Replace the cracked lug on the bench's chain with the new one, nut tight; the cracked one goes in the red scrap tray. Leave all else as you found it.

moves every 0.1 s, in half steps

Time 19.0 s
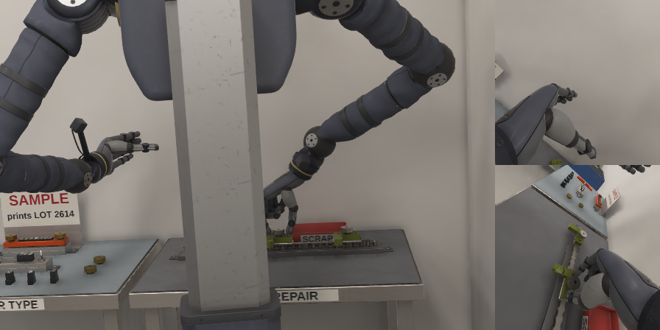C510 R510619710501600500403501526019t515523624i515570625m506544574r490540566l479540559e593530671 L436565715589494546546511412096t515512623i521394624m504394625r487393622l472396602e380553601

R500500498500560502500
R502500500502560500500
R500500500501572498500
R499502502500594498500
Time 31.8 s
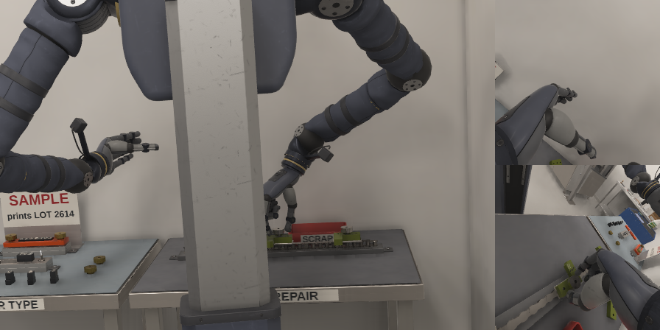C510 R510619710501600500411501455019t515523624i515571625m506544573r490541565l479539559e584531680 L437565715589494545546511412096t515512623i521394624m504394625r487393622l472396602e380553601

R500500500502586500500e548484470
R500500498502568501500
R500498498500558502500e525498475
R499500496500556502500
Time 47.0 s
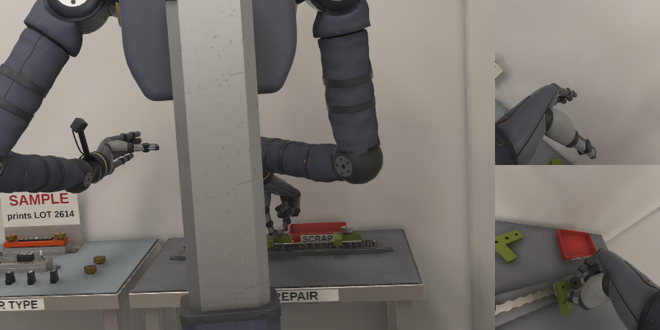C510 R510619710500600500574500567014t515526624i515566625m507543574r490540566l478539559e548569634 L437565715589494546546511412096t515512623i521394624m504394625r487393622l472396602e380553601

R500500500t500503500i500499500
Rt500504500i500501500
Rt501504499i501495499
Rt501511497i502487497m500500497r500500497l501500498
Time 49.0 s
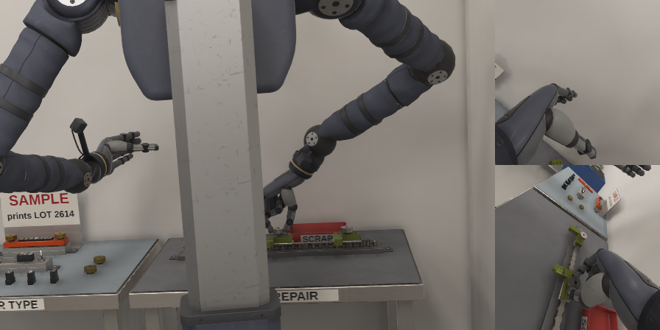C510 R510619709500600500403500524011t515529624i516564625m507545563r490542556l478542551e592528674 L436565715589494546546511412096t515512623i521394624m504394625r487393622l472396602e380553601

R500500502500442500500
R500498502500444500500
R500496502498464500500
R500494502
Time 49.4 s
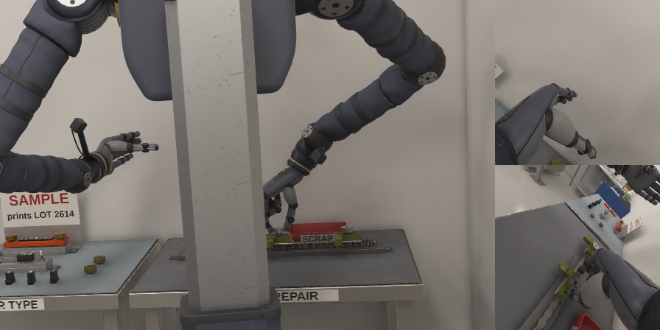C510 R510618710500600500401500488010t515529624i516564625m507545563r490542556l478542551e588528678 L436565715589494546546511412096t515512623i521394624m504394625r487393622l472396602e380553601

R500496500500498500500
R500498500
hold
hold
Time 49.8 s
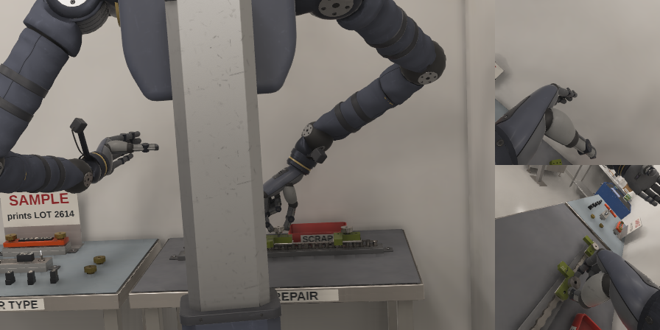C510 R510618710500600500401500487011t515529624i516564625m507545563r490542556l478542551e588528678 L436565715589494546546511412096t515512623i521394624m504394625r487393622l472396602e380553601

R500488498
R502478493
R508478473500506500500
R514484449500512500500
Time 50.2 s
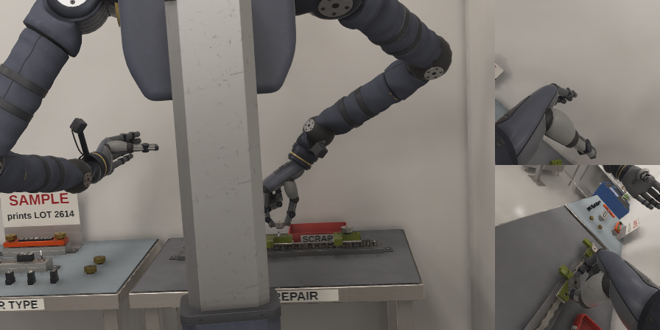C510 R511614706500600500401500490011t515529624i516564625m507545563r490542556l478542551e591526677 L436565716589494546546511412096t515512623i521394624m504394625r487393622l472396602e380553601

R521500425500516500500
R525518416500518500500e539490459
R519544434498518500500e519508469
R509562463498518500500e497528480
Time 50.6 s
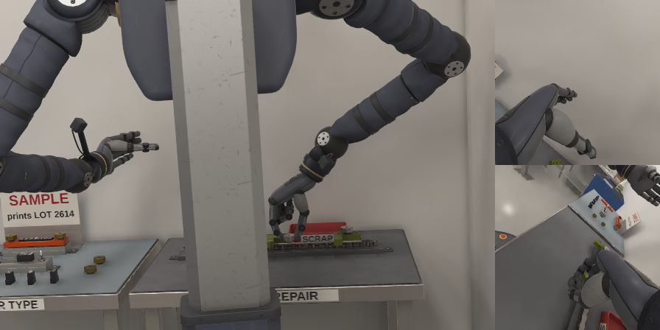C510 R515620690500600500400500504011t515529624i516564625m507545563r490542556l478542551e599525669 L437565715589494545546512412096t515512623i521394624m504394625r487393622l472396602e380553601

R502562485500514500500
R500548498500508500500
R500532502500504500500
R500520500t502514496i502486496r500501500
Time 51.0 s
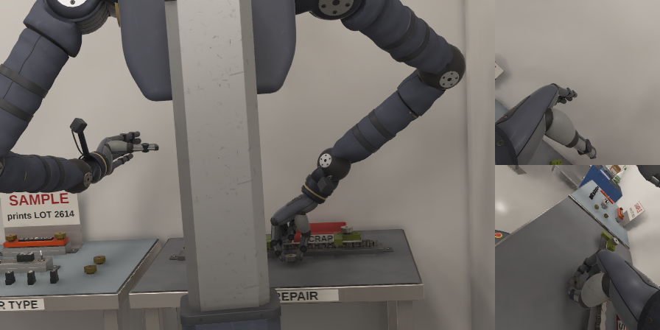C510 R515630690500600499400500509011t515529624i516564625m507545563r490542556l478542551e596530667 L436565716589494546546511412096t515512623i521394624m504394625r487393622l472396602e380553601

R500510500502498500500t501505499i501495499
R500502500502494500500t500499500i500501500r500499500
Rt500498500i500502500r500499500
R500502500500498500500t500497500i500503500
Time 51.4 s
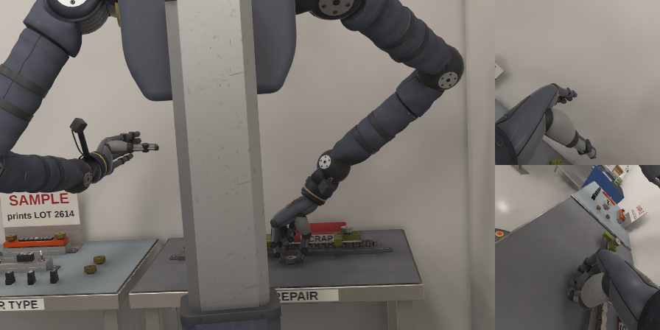C510 R515631690500600500400500507014t515527624i516567625m507545563r490542556l478542551e595531668 L436565715589494546546511412096t515512623i521394624m504394625r487393622l472396602e380553601

Rt500496500i500504500
Rt500494500i500506500m500499505r500500503l500499504
Rm500500506r500499504l500499503
Rm499501507r500499507l501498506
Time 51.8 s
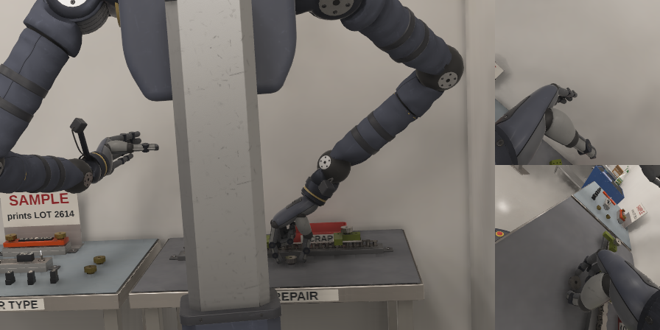C510 R515631689500600500400500507022t515521624i516572625m507544568r490541559l478541554e595531668 L436565715589494546546511412096t515512623i521394624m504394625r487393622l472396602e380553601

R500492500t500493500i500507500m499500506l500500503
R500478500t500485500i500515500m499499505r500499504l500500503
R495462503502500500500t500482500i499518500r500500502l500500502
R487452505506502501500m500500502r500500502
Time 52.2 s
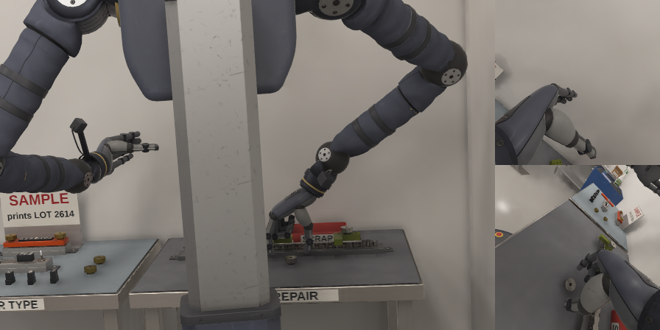C510 R514625690500600502400500507045t515506624i515588625m506543573r490540564l478540558e597529667 L436565715589494546546511412096t515512623i521394624m504394625r487393622l472396602e380553601

R479454514516504500500t500493500r500500502
R479464522526504498500l500500501
R483474531530504497500
R490486535534502496500
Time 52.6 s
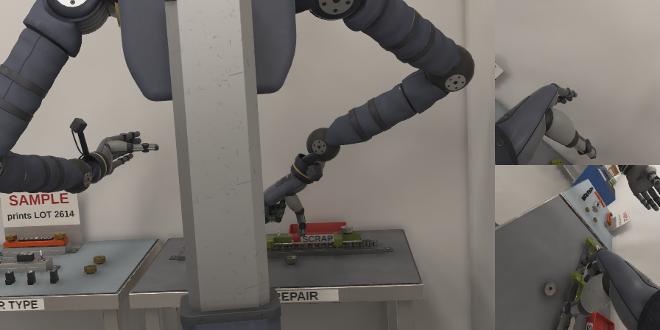C510 R511618695502598518400500509051t515502624i515592625m506544574r490540566l478540559e599531662 L436565715589494546546511412096t515512623i521394624m504394625r487393622l472396602e380553601

R495496536534500498500l501499501
R496500536534500498500
R498500535534500498500
R499500531530500497500
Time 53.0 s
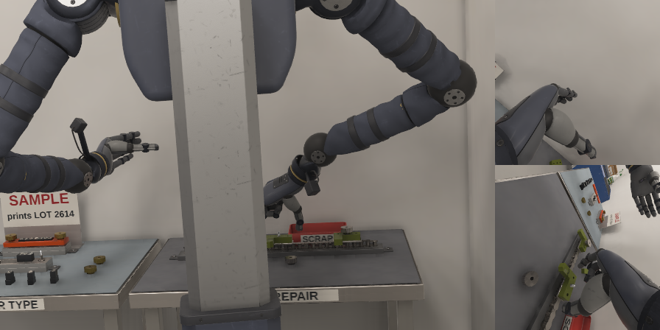C510 R510617705504589545400500510051t515502624i515592625m506544574r490540566l479539560e598538654 L436565715589494546546511412096t515512623i521394624m504394625r487393622l472396602e380553601

R500500525524500496500
R498500517518500498500
R498500509510500500500
hold
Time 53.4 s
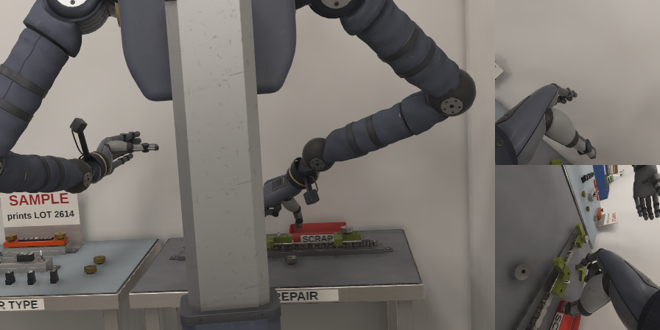C510 R510617709505584554400500510051t515502624i515592625m506544574r490540566l479539560e596542650 L436565715589494546546511412096t515512623i521394624m504394625r487393622l472396602e380553601

R500500502
R500500500
hold
R500508500
R500520500
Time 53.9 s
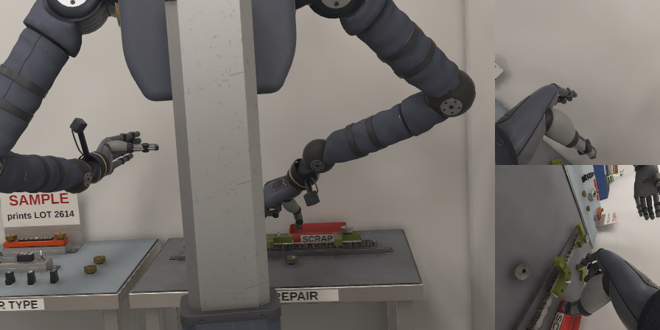C510 R510618709505584554400500510051t515502624i515592625m506544574r490540566l479539560e596542650 L436565715589494546546511412096t515512623i521394624m504394625r487393622l472396602e380553601

R500528500500498500500t500509500i500491500
R500530500t500513500i500487500
R500524500t500512500i500488500
Rt500504500i501497500
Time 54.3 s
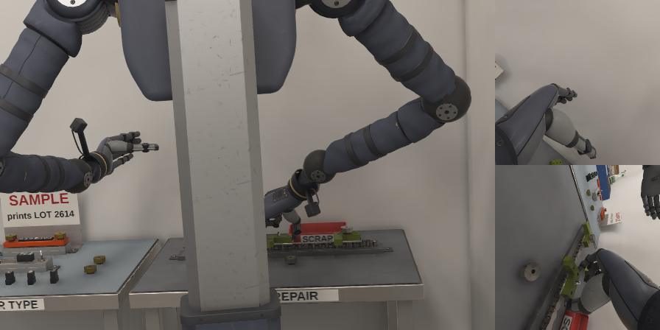C510 R510623709505584555400500509038t514510624i514582625m506544574r490540566l479539560e594545649 L436565715589494546546511412096t515512623i521394624m504394625r487393622l472396602e380553601

Rt501510500i501491500m500500498r500500498l500501498
Rt502519498i502483498m500500497r500500497l500500497
R500502500t502521497i502480497l501500497
Rt502523496i502478496m500500497r500500497l501500497
Rt503523496i502478496m500500497r500500497e494514475
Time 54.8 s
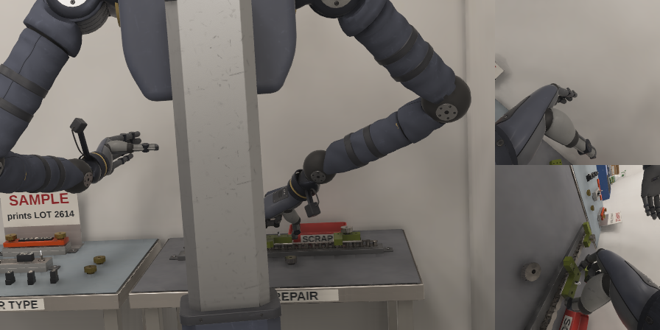C510 R510623709505584555400500509036t514512624i515581625m506544571r490540563l479539556e593545649 L436565715589494546546511412096t515512623i521394624m504394625r487393622l472396602e380553601

Rm500500497l500500498e488524458
Rm500500497r500500497l500500498e485526456
Re484526459
Rm500500497r500501497l500501498e481526457
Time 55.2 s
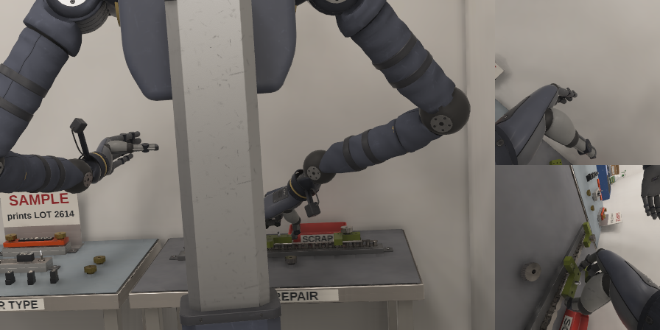C510 R510623709505584554400500509035t514512624i514581625m506544567r490540560l479539554e591550640 L436565715589494546546511412096t515512623i521394624m504394625r487393622l472396602e380553601

Re479526456
Rm500500497r500501498l500501498e474526455
Re468528452
Rt503523497m500501498r499501499l500501499e469524456
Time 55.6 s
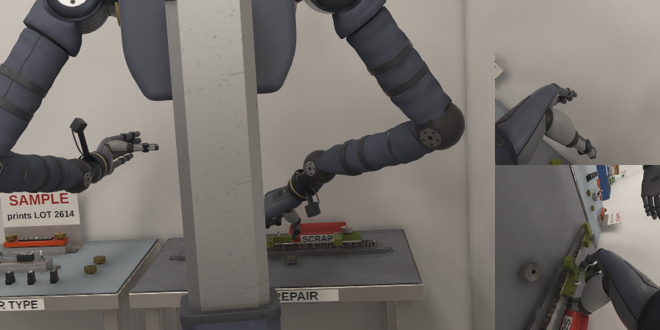C510 R510623709505584554400500509035t515512624i514581625m506544564r491541557l479541552e585556631 L436565715589494546546511412096t515512623i521394624m504394625r487393622l472396602e380553601

hold
hold
R500500500r500501499
R500490500
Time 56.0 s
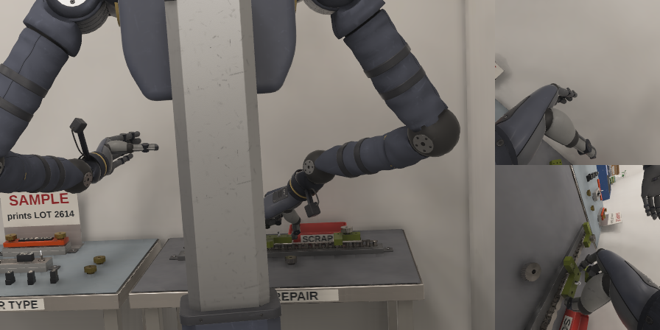C510 R510623709505584554400500509036t514512624i514581625m506545563r490542557l478541551e583557628 L436565715589494546546511412096t515512623i521394624m504394625r487393622l472396602e380553601

R500480500
R500472500
R502470500
R503470505
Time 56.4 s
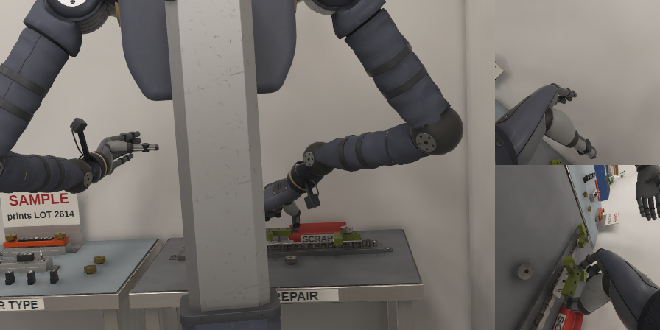C510 R510618709505584554400500509036t516512624i514581625m506545563r490542556l478541551e584556627 L436565715589494546546511412096t515512623i521394624m504394625r487393622l472396602e380553601

R509472512500502500500
R524476531500504500500
R539482548500504500500
R550490562500504500500
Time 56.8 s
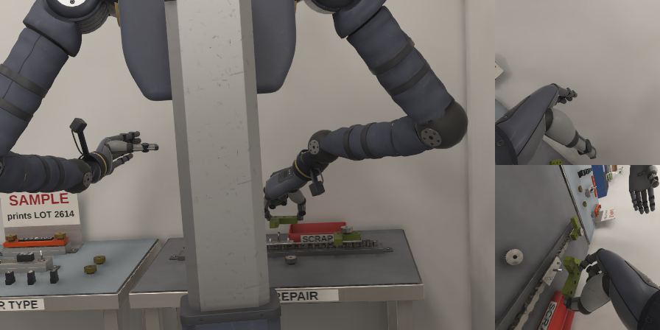C510 R515613715506584554401500511036t516512624i514581625m506545563r490542556l478541551e588554631 L436565715589494546546511412096t515512623i521394624m504394625r487393622l472396602e380553601

R557494571500506500500e521478544
R560498576500506500500t500523497r500501499e515478546
R559504574500506500500
R551518564500506500500
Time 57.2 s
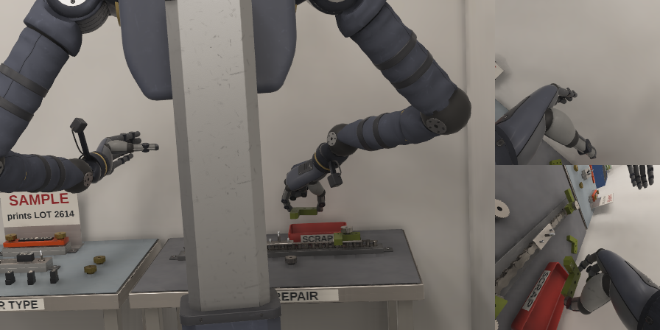C510 R526612729508584554401500515036t516512624i514581625m506545563r490543556l478541551e591549642 L436565715589494546546511412096t515512623i521394624m504394625r487393622l472396602e380553601

R541528550
R524530531
R512526514
R502516501500502500500
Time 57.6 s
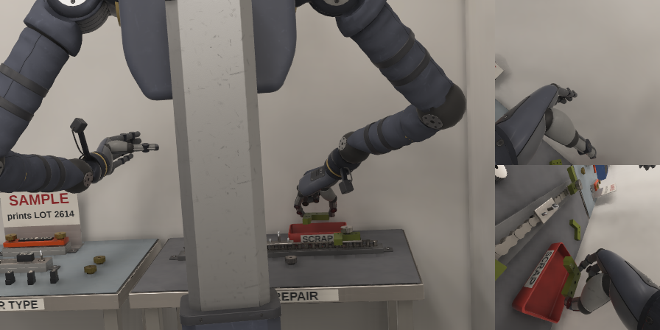C510 R534619739509584554401500517036t515512625i514581625m506545563r490543556l478541551e590548648 L437565716589494546546511412096t515512623i521394624m504394625r487393622l472396602e380553601

R502504500
hold
hold
R500514500
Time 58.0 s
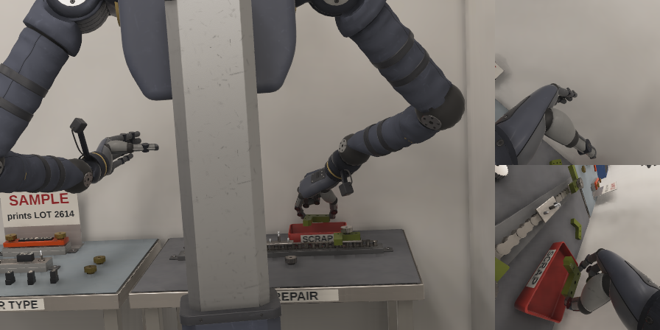C510 R534620739510584554402500518036t515512625i514581625m506545563r490543556l478541551e590548648 L436565715589494546546511412096t515512623i521394624m504394625r487393622l472396602e380553601

R500530500
R498538500
R498538500
R500530498
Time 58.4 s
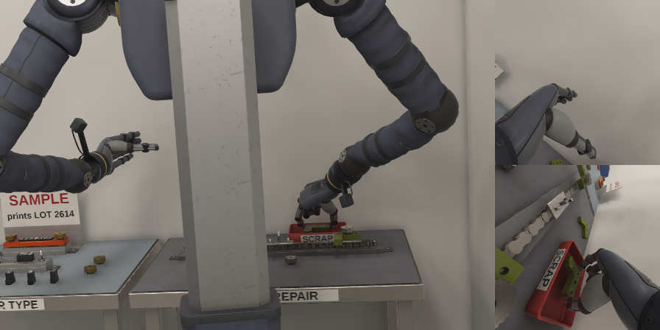C510 R534627739510584554402500518036t515512625i514581625m506545563r490543556l478541551e587550649 L436565715589494546546511412096t515512623i521394624m504394625r487393622l472396602e380553601

R500520500t501517498i502483498
R502510500502496500500t500506500i501494500
R502502500500492500500t500499500i500501500
R502502500t501498500i500502500
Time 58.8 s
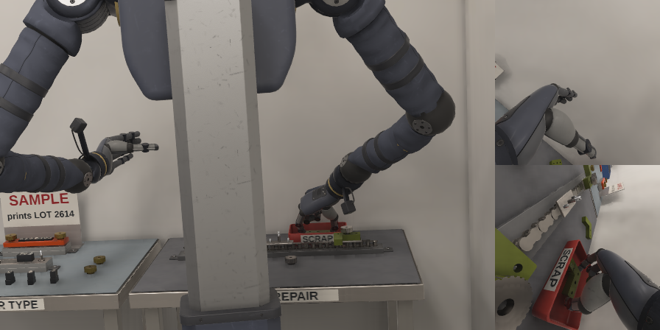C510 R534630739508584554401500515038t514511625i515582625m506545563r490543556l478541551e586550650 L436565715589494546546511412096t515512623i521394624m504394625r487393622l472396602e380553601

R500502500t501497500i500503500
Rt501496500i500504500
Rt500494500i500506500m500499505r500498504l500499502
Rm500498507r500499504l500498505
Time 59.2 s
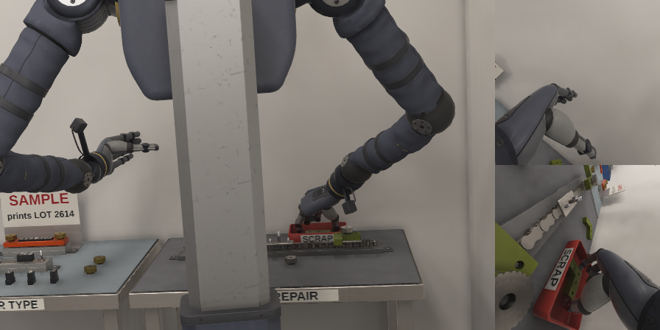C510 R534630739508584554401500514043t515508625i515586625m506545563r490543556l478541551e586550650 L436565716589494546546511412096t515512623i521394624m504394625r487393622l472396602e380553601

Rt500497500m500498508r500498507l500499504
R500490500m500500506
R500476500m500501504r500500504l501500502
R498460500r500500502
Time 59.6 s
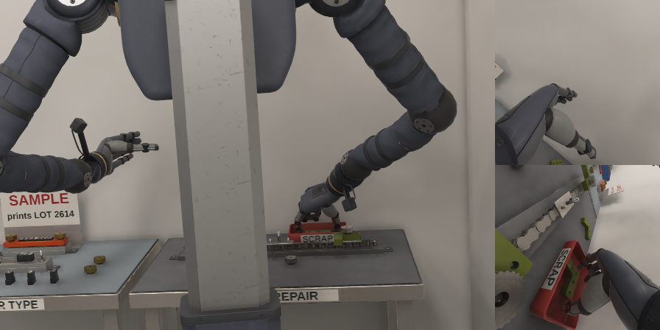C510 R534628739508584554401500514048t515504625i515590625m506543573r490541563l478540556e587549650 L436565715589494546546511412096t515512623i521394624m504394625r487393622l472396602e380553601

R494444499500496500500r500500502l500500502
R478438501500490500500t500498500i501503500m500500501r500500502l500500502
R452438506500480500500r500500502
R430452509498472500500i500502500
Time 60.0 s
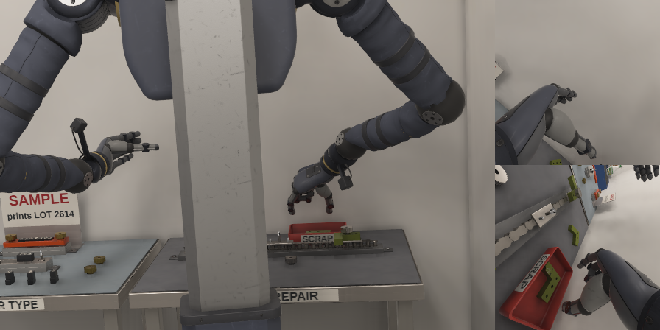C510 R530616739505584555400500509050t515503625i515591625m506544574r490541565l478540558e591546652 L437565715589494546546511412096t515512623i521394624m504394625r487393622l472396602e380553601

R416474510498468500500l500500501
R408490510498464500500
R408496510498464500500
R408500510498464500500l501499501
